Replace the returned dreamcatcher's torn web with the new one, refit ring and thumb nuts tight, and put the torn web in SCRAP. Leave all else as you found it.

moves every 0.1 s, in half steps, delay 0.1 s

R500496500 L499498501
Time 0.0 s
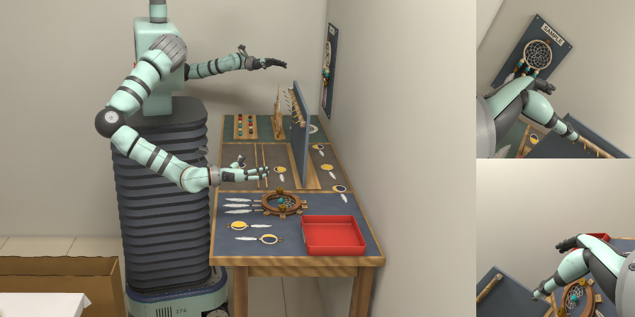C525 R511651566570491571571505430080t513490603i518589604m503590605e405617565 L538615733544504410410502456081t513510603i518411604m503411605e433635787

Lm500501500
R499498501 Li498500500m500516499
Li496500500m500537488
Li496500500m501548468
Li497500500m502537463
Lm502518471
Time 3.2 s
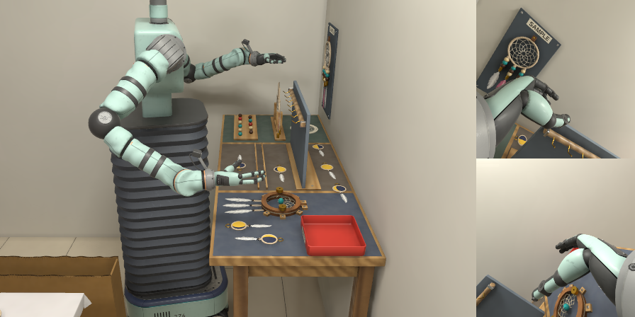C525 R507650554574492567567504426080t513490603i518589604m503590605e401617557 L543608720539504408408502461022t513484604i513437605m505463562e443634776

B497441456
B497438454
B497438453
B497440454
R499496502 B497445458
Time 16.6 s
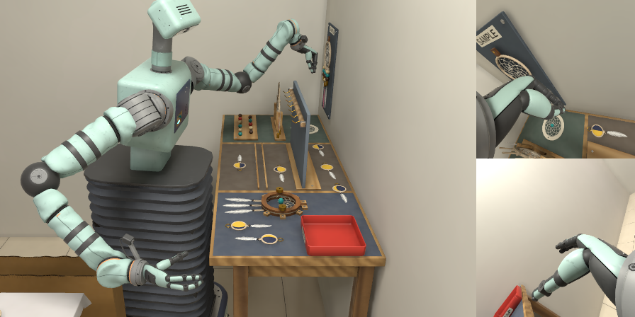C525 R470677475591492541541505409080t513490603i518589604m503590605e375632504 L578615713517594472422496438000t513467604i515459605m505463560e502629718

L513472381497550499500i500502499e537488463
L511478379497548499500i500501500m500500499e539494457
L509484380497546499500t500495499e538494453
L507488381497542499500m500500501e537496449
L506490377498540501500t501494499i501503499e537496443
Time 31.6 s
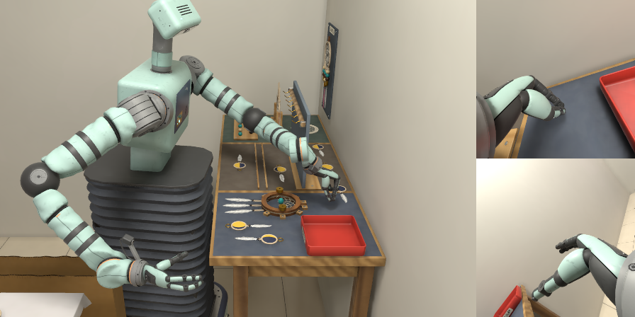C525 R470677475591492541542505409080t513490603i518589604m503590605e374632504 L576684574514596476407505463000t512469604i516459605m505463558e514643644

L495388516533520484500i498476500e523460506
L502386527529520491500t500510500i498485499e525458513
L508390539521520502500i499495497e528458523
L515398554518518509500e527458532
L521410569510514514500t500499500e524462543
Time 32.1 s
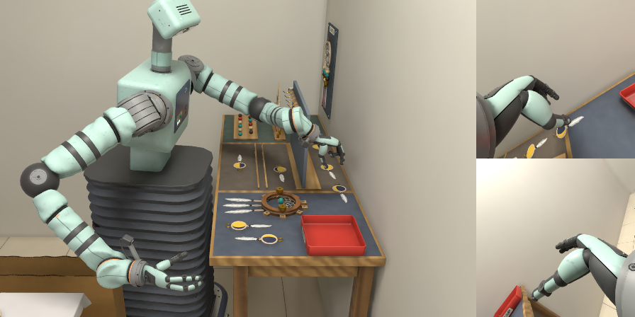C525 R470677475591492541542505409080t513490603i518589604m503590605e374632504 L576654580523597499404523486025t512486604i513435606m505463562e521633648

L524424585501510518500e520470552
L522440598495502518500i500501500e513482561
L520454607493496517500e508490567
L518470614490492516500e503498570
L515480617488486516500t500499500e497502570
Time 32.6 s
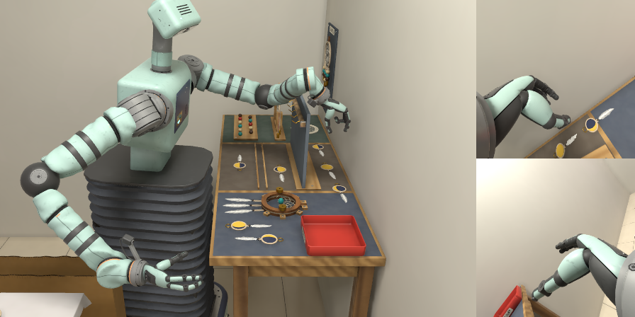C525 R470677475591492541542505409080t513490603i518589604m503590605e374632504 L582635604508600499401508493023t512486604i513436605m505463562e525626664

L513486615488480514500
L511494616490476514500
L509500619490474514500
L507504619491470513500
L505506618493468513500
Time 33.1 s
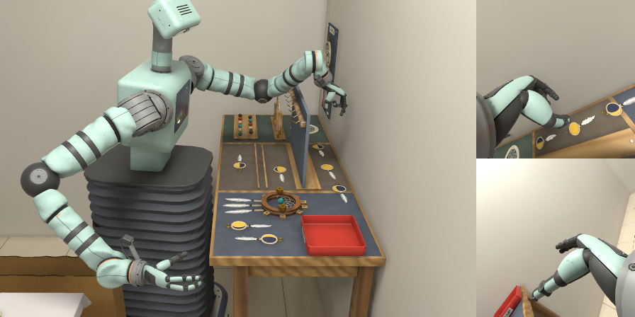C525 R470677475591492541542505409080t513490603i518589604m503590605e374632504 L585633633496599488403494477022t512485604i513436605m505463562e523627683

L504508616493466511500
L502512616493464511500e477500553
L501516617495464510500e477500547
L500518615497462509500e476498545
L497520614496460508500e476498543
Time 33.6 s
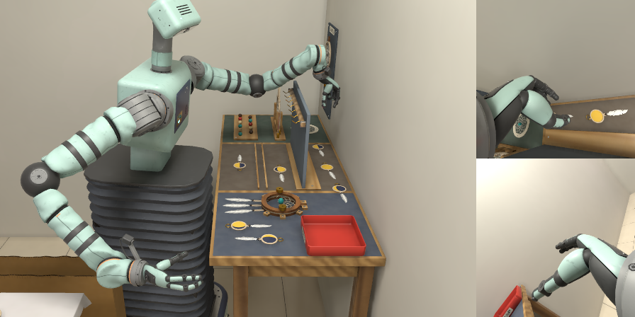C525 R470677475591492541542505409080t513490603i518589604m503590605e375632504 L587636665491597478417480448022t512485604i513436605m505463562e516626700

L496524614495460506500e474500539
L493524613495460506500e475500535
L491528612497458503500
L490532610498458501500
L487534609500458500500
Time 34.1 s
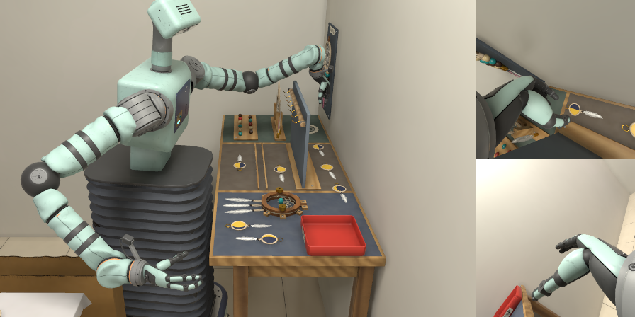C525 R470677475591492541542505409080t513490603i518589604m503590605e375632504 L586644700495595469447472420022t512485604i513436605m505463562e509626711

L484538605499458498500
L482542604500458494500
L481544602503458491500
L480550598507460489500
L478556593510460486500
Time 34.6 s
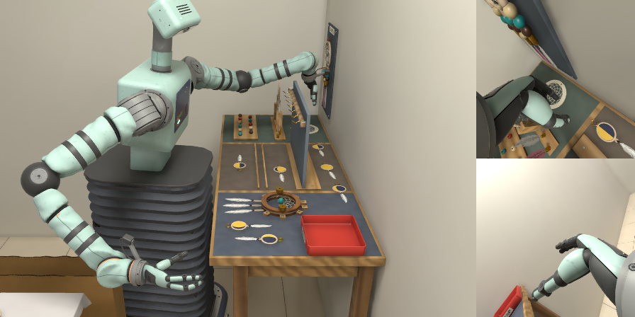C525 R470677475591492541542505409080t513490603i518589604m503590605e375632503 L583656730511595470482472406022t512485604i513436605m505463562e501628719

L478564586514462485500
L481572581519464486500
L486576569521468487500
L490578555522474491500
L494566535519480494500
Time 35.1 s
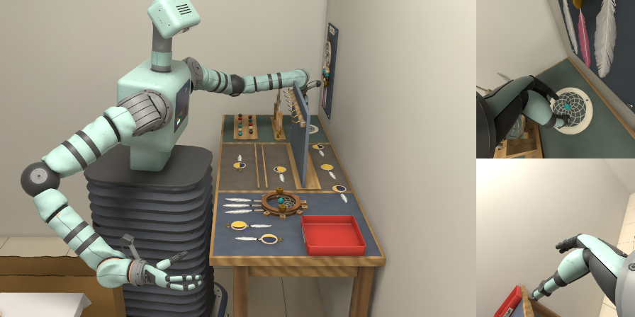C525 R470677475591492541542505409080t513490603i518589604m503590605e375632503 L578673752529595488511484402022t512485604i513436605m505463562e494634722

L497548518514486498500
L498524507
L500504500
hold
hold
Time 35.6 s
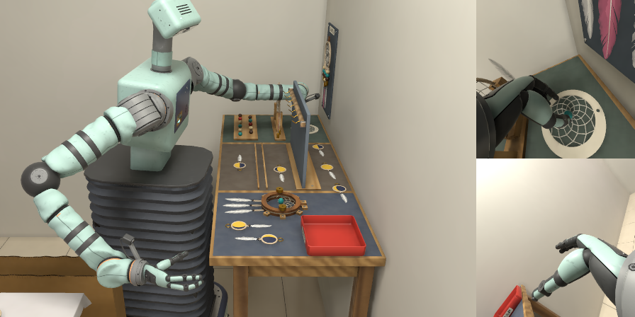C525 R470677475591492541542505409080t513490603i518589604m503590605e375632503 L578686760533594503524495403022t512485604i513436605m505463562e496637718

hold
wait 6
L499510498t501499500i500502500
L501522497t501494499i500506499m500500499
L503524497t501499500i500502500m500500501
L501524497t500494499i500506499m500500499
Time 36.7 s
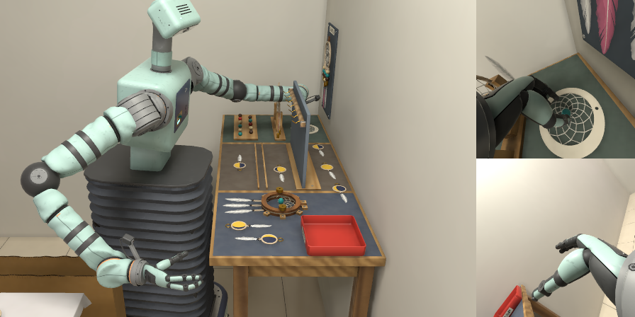C525 R470677475591492541541505409080t513490603i518589604m503590605e375632503 L578689760533594503524495403020t513484604i513438605m505463562e497638717

L497518499t500501500i500499500m500500501
L498510501
L498506501t500502501
hold
hold
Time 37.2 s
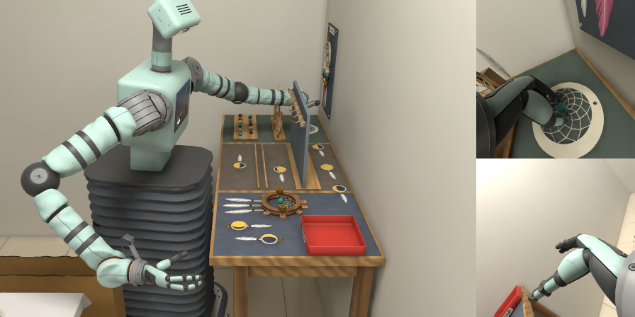C525 R470677475591492541542505409080t513490603i518589604m503590605e375632503 L578694760533594503524495403018t513482604i513440605m505463563e499639715

Li499499501
hold
Li499498501
hold
Li499498500
Lt500496500i500503500
Lt500494500i500506500
hold
Lt500495500i500507500
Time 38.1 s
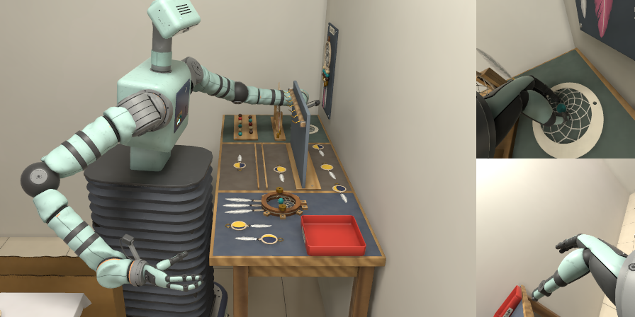C525 R470677475591492541542505409080t513490603i518589604m503590605e375632503 L578694760533594504524495403015t513480605i513441606m505463563e499639715

Lt500500499i500507500
Li500507499
Li501508499
Li501507500
hold
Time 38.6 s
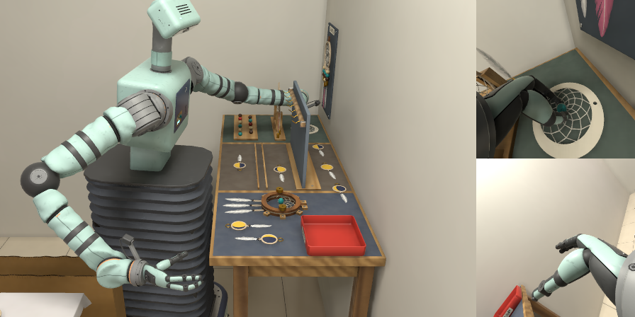C525 R470677475591492541542505409080t513490603i518589604m503590605e375632503 L578694760533594504524495403010t513480604i513450606m505463563e499639715

Lt500497500i500502499
Lt500491499i501506497m500500498
Lt501485497i502510495m500500497
Lt501485496i502512495
Lt501485496i502514495m500500497
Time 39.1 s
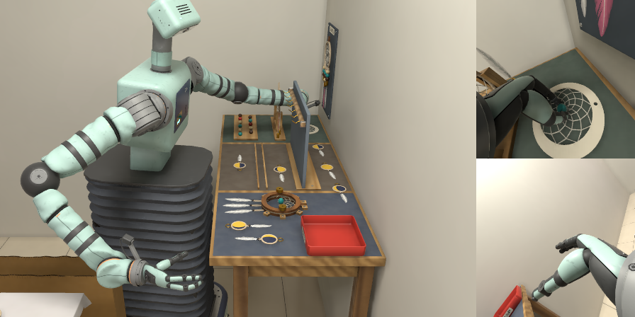C525 R470677475591492541541505409080t513490603i518589604m503590605e375632503 L578694760533594503524495403009t513479604i514453605m505463562e499639715

Lm500500497
L498494501
L498490501m500500497
L500482500t501490498i502510496
L498478501t501493499i501506498m500500497
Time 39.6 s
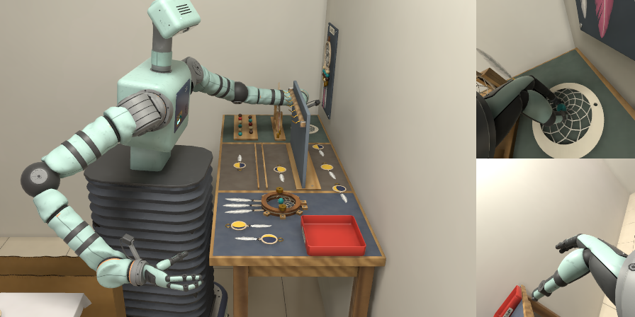C525 R470677475591492541541505409080t513490603i518589604m503590605e375632503 L578694760533594503524495403007t513478604i513453606m505463557e498639715

L497480499
L498484501
hold
hold
hold
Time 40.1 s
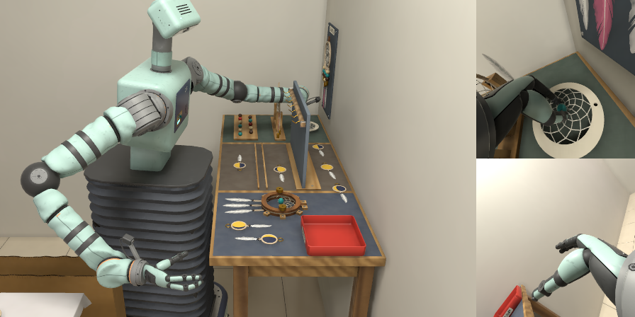C525 R470677475591492541542505409080t513490603i518589604m503590605e375632503 L578690760533594503524495403008t513478605i513452606m506463554e498638716

L493466498
L486432496499502503500
L485406492497504503500t501492498i501507497
L488390487498508501500t501491498i501509497e481468533
L490382480500512500500t502489497i502510496m500499499
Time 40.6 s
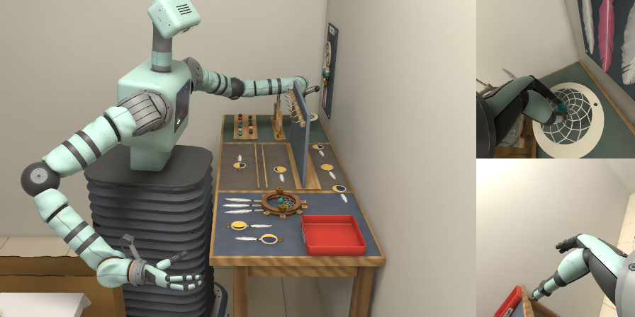C525 R470677475591492541541505409080t513490603i518589604m503590605e375632504 L576674758532595501522494403008t513478605i513452606m506463554e494636721

L492380473500516500500t501488497i502512496
L496380466500520500500t501487496i502513495
L497384457500524500500t501486496i502514494m500500499
L496390447500530500500
L498394438500536500500
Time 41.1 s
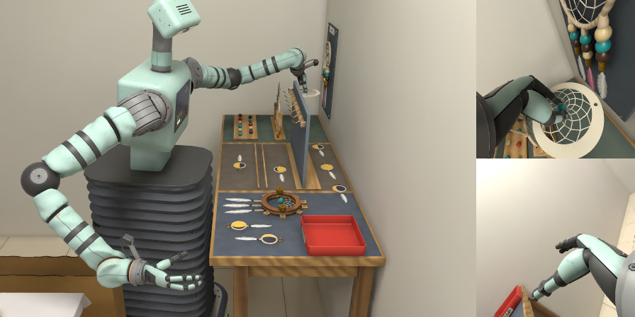C525 R470677475591492541541505409080t513490603i518589604m503590605e375632504 L575643749532595496503495400008t513478604i513453605m506462553e491627727

L501402429500542500500e506466506
L502410418498546501500
L503422407498550501500
L507432400498554501500
L509442395498554501500
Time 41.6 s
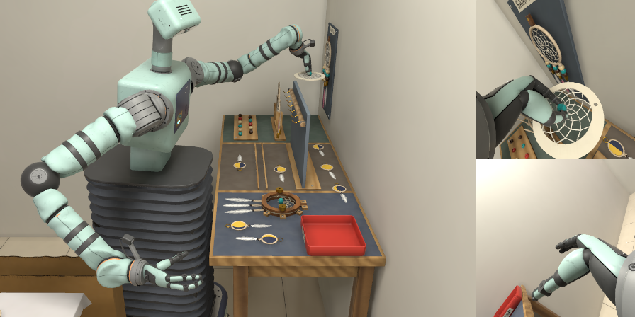C525 R470677475591492541541505409080t513490603i518589604m503590605e375632504 L576620726528595484462495408008t513478604i513453605m506462553e494619728

L510452390497556499500e534492475
L509460386497556499500e539500469
L508466383497556499500e541498464
L510474382498554501500e544500459
L509478380498552501500e546502452
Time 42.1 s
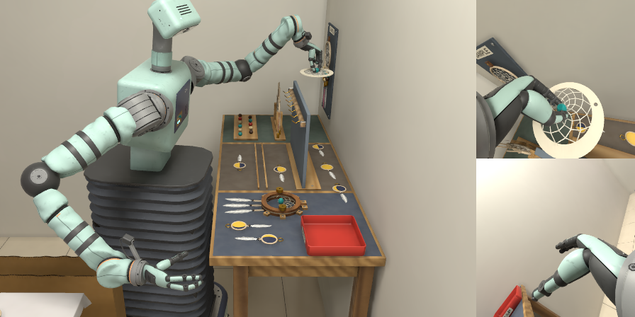C525 R470677475591492541541505409080t513490603i518589604m503590605e375632504 L578609695516595472421495439008t513478604i513453605m506462553e503617721

L508484378498552501500e546506446
L507488381497550499500e545506442
L507494381497546499500e543510436
L506498379497544499500e541510431
L505502379497540499500e538510426
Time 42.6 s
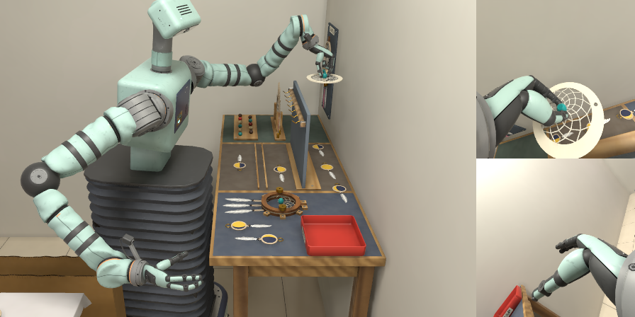C525 R470677475591492541541505409080t513490603i518589604m503590605e375632504 L580606661501594467402495481008t513478604i513453605m506462553e516617705

L503506380498536501500e533510423
L501512382498532501500e528512422
L502516384497526499500e524514421
L502522384497520499500e518516421
L501528387499514498500e512516423
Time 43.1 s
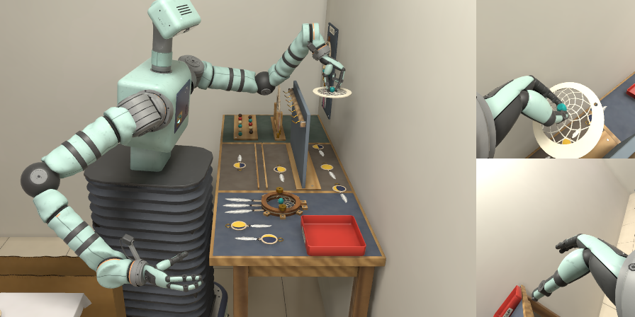C525 R470677475591492541541505409080t513490603i518589604m503590605e374632504 L581610628491594468401495512008t513478604i513453605m506462553e524620684

L497536390499508498500e505518427
L496542392497502499500e500520431
L494552399497494499500e494524435
L493562404497488499500
L489570409497482499500
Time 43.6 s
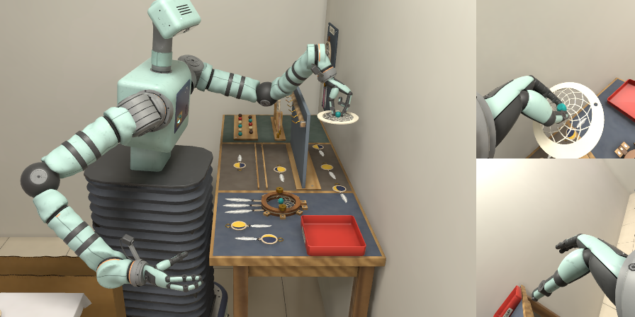C525 R470677475591492541541505409080t513490603i518589604m503590605e374632504 L581623597491594468401495514008t513478604i513453605m506462553e526625664

L483580417500476500500
L478586427500470500500e481534453
L474592437501466497500e489516472
L476600449501466496500e490512476
L481604464501466496500e480526469
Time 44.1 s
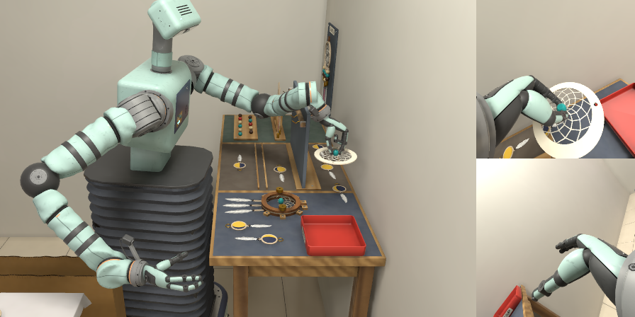C525 R470677475591492541541505409080t513490603i518589604m503590605e374632504 L576648575500595467401496488008t513478604i513453605m506462553e522632651

L485612479499470498500e473540468
L494614494498474501500e474540477
L502610506499480503500e477534486
L509602514499484503500e481528491
L509580516498490501500e486518494
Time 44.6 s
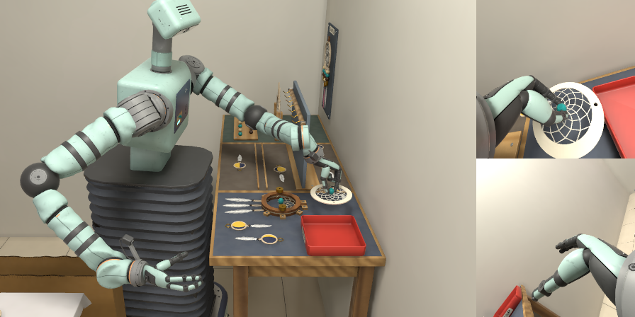C525 R470677475591492541541505409080t513490603i518589604m503590605e374632504 L575679571508594468407496464008t513478604i513453605m506462553e515641644

L507552515500494500500e491510497
L503524510
Lt502490498i502509497
Lt502493499i501505499
Lm500500501
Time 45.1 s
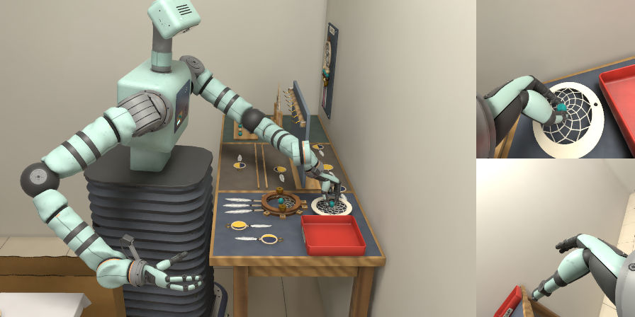C525 R470677475591492541541505409080t513490603i518589604m503590605e374632504 L577690574509594469408496460008t513478604i514453605m506462553e513644643

Li501506498
Li501508497
hold
hold
hold
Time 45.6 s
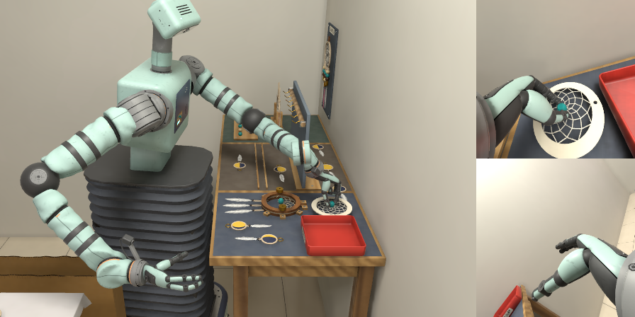C525 R470677475591492541542505409080t513490603i518589604m503590605e374632504 L577690574509594469408496460008t514478605i513452606m506462554e513644643

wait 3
Lt500493498i501507498m500500501
hold
hold
L499506504
L499514504
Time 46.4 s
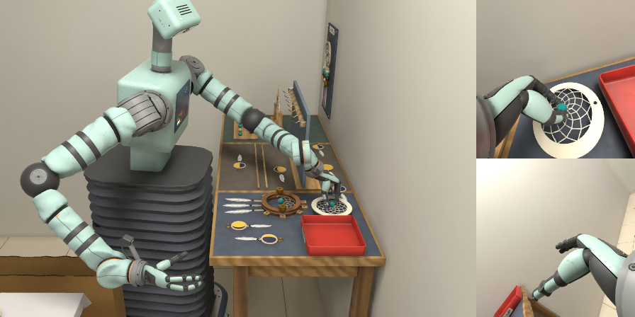C525 R470677475591492541542505409080t513490603i518589604m503590605e374632504 L577690574509594469408496460008t514478604i513452606m506462555e513644643

L499514503
L496512501
L496506501
L499500503
hold
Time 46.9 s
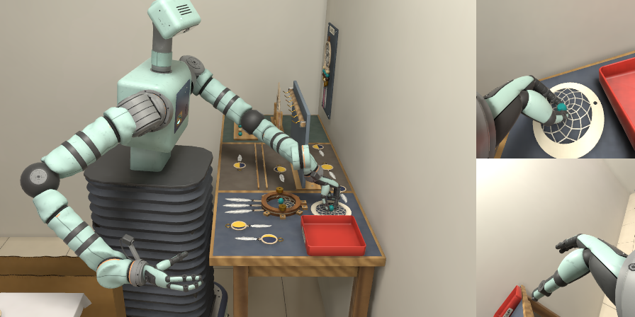C525 R470677475591492541541505409080t513490603i518589604m503590605e374632504 L576694574509594469408495460008t514478604i513452606m506462555e512645643

hold
Lt500495499i501505498
Lt500498500i500502500
Lt500501500i500499500
Lt500501500i500499500
L499498503t500502500i500498500
Lt500502500i499497500
Lt500505500i499492500m500500501
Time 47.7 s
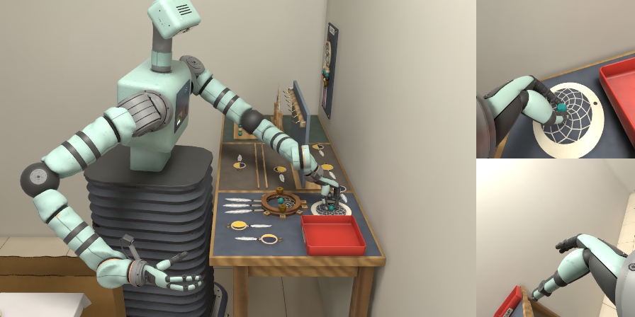C525 R470677475591492541542505409080t513490603i518589604m503590605e374632504 L577694574509594469408496460011t513480605i513450606m506462555e513645643

Lt500507500i500485499m500500502
Lt500504500i500485499m500502504
Lt499500500i500487498
Li500492499m500500505
L498492501t500498500i500497500m500500504
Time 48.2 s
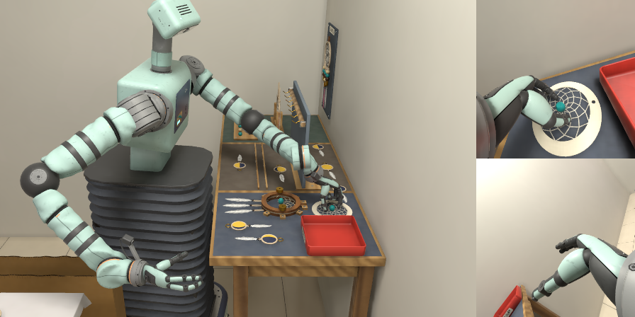C525 R470677475591492541541505409080t513490603i518589604m503590605e374632504 L577694574509594469408496460023t513485605i513434604m506464559e512645643

L498486501i500504501
L499478503t500499500i500506501
L499468503
L497458503i500503500
L492454502
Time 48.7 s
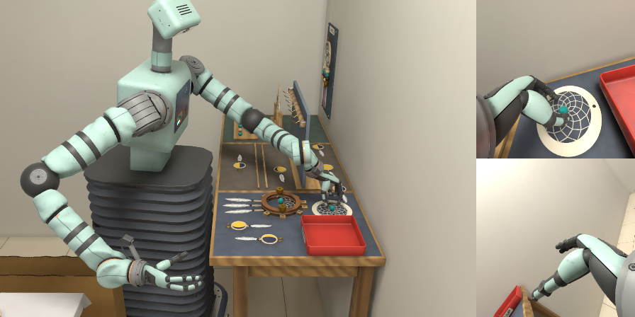C525 R470677475591492541542505409080t513490603i518589604m503590605e374632504 L577689574509594468408496460020t513483605i513437605m506464562e513644643

L470460505496504493500
L443466511490510486500e492536557
L419470523481518487500e484548584
L400472535474522489500e471556601
L393476546470522492500e460554607
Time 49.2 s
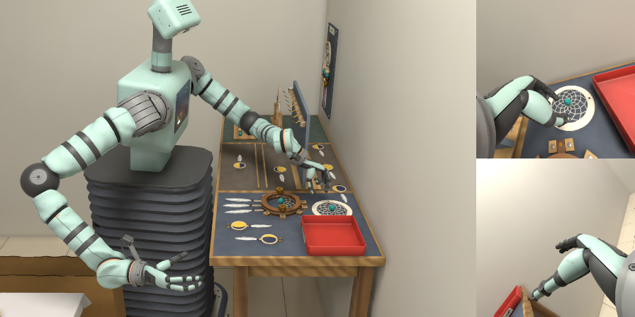C525 R470677475591492541542505409080t513490603i518589604m503590605e374632504 L563679577514590458405500470019t513483605i513438605m506464562e512651656

L393484552471520494500e452544609
L394490558471516494500e446536609
L398492563474514496500e439528607
L402492564476512497500e435520600
L409492559479510498500e433510590
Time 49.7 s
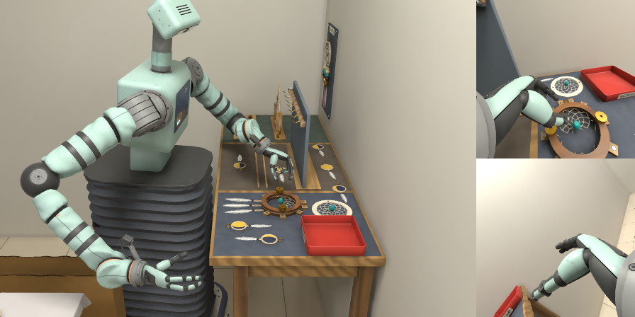C525 R470677475591492541542505409080t513490603i518589604m503590605e375632504 L534675592511574434401501485019t513483605i513438605m506464562e498663685

L427494548485506500500e446504569
L447494533491504499500e462500545
L474496517496502499500
hold
L499498503
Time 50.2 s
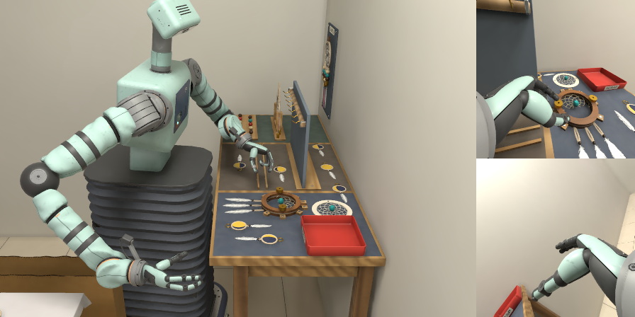C525 R470677475591492541542505409080t513490603i518589604m503590605e375632503 L520673601509567426401501488019t513483605i513438605m506464562e485664701

hold
R499494503 L498496501e484508496
R499486503499500498500e503484491 L497486499498502501500e408552461
R498476501e507468481 L497474499e338576416
R498474501e506464479 L499474503499498498500e329556385
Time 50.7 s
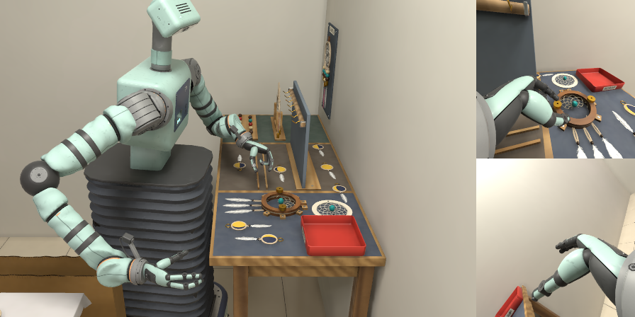C525 R470675475591491541542505409080t513490603i518589604m503590605e375630503 L520671600507567426401499490019t513483605i513438605m506464562e477669698

R498482501e507472483 L499486504e352532378
Re505486488 Le405516410
L503502503
R503496503
hold
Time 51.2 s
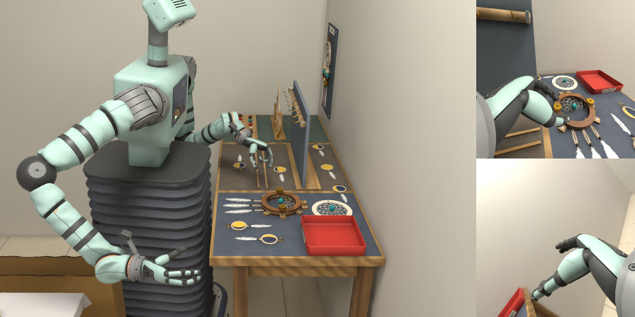C525 R469673475591491541542505409080t513490603i518589604m503590605e376624499 L520669600509567426401500489019t513483605i513438605m506464562e446677675

L499498503500500500500
L498496501 B496504504
B488513514
R498494507500500500500 B477524525
B470532532
